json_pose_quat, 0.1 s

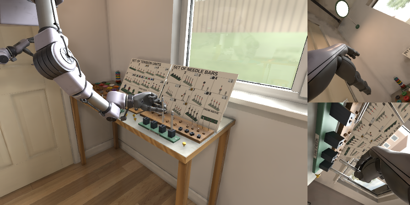R 201 -639 124, -17 -98 -8, 99 -17 0, 4, tips 15 38 124, 21 57 125, 5 57 124, -12 43 56, -28 40 51. L 289 257 339, 92 -14 -37, -34 20 -92, 96, tips 15 12 123, 26 -105 124, 5 -106 125, -16 -106 122, -40 -102 103. Base. Camera -482 -909 434, 85 39 -35, 42 -91 1
{"right": {"position": [0.201, -0.639, 0.124], "rotation": [0.437, 0.563, 0.473, -0.517], "gripper": 0.004, "thumb": [0.015, 0.038, 0.124], "index": [0.021, 0.057, 0.125], "middle": [0.005, 0.057, 0.124], "ring": [-0.012, 0.043, 0.056], "little": [-0.028, 0.040, 0.051]}, "left": {"position": [0.289, 0.257, 0.339], "rotation": [0.395, -0.490, 0.667, -0.398], "gripper": 0.096, "thumb": [0.015, 0.012, 0.123], "index": [0.026, -0.105, 0.124], "middle": [0.005, -0.106, 0.125], "ring": [-0.016, -0.106, 0.122], "little": [-0.040, -0.102, 0.103]}, "base": [0.000, 0.000, 0.000]}

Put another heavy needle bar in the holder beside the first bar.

{"right": {"position": [0.199, -0.638, 0.115], "rotation": [0.431, 0.565, 0.475, -0.520], "gripper": 0.000, "thumb": [0.017, 0.054, 0.118], "index": [0.020, 0.049, 0.122], "middle": [0.005, 0.050, 0.121], "ring": [-0.012, 0.042, 0.056], "little": [-0.027, 0.040, 0.051]}, "left": {"rotation": [0.394, -0.490, 0.667, -0.398]}}
